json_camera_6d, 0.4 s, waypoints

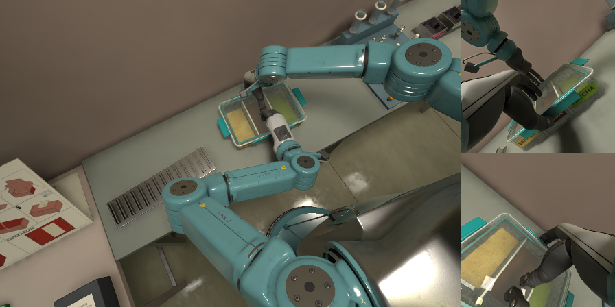R 81 -170 821, 16 56 81, -35 -74 58, 87, tips 15 0 124, 21 102 125, 4 102 125. L 121 -83 789, -14 -12 98, 36 92 17, 50, tips 15 -10 124, 21 -75 125, 4 -75 125. Base. Camera 786, -5 -33 -94
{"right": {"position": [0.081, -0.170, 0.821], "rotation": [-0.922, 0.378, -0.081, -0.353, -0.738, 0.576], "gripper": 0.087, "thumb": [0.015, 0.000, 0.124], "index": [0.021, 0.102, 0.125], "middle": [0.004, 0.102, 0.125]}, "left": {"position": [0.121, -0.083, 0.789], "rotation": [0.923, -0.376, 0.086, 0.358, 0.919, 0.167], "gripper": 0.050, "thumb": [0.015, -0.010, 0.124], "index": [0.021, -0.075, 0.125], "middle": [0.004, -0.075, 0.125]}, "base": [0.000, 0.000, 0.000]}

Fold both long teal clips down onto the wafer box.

{"right": {"position": [0.077, -0.184, 0.815], "rotation": [-0.924, 0.373, -0.081, -0.347, -0.733, 0.585], "gripper": 0.067, "thumb": [0.015, 0.016, 0.124], "index": [0.021, 0.097, 0.125], "middle": [0.004, 0.101, 0.125]}, "left": {"position": [0.121, -0.075, 0.774], "rotation": [0.925, -0.372, 0.078, 0.354, 0.917, 0.186], "gripper": 0.038, "thumb": [0.016, -0.021, 0.124], "index": [0.022, -0.073, 0.125], "middle": [0.004, -0.073, 0.125]}, "base": [0.000, 0.000, 0.000]}
